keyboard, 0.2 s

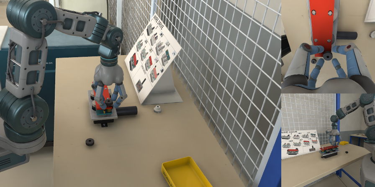R -81 661 957, 0 100 -1, 86 0 -52, 44, tips 0 -31 157, 32 0 157, 0 31 157, -32 0 158. Base. Camera 773, 3 54 84, 100 -6 0

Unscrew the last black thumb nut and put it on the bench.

> e24
